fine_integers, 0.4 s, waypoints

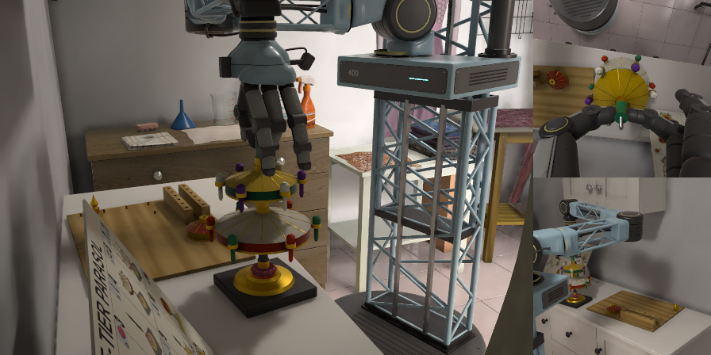R 695 221 1069, 0 0 -100, 22 98 0, 12, tips 0 -20 157, 30 96 176, 0 15 160, -30 94 176. Base. Camera 1205 898 1283, -58 -76 -30, -79 61 -2
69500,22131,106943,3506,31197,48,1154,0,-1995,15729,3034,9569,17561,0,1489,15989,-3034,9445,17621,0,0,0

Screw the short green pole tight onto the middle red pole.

69752,22070,106839,13634,28341,64,0,0,-1571,15603,3034,9526,17580,0,723,15606,-3034,9418,17632,1,0,-3
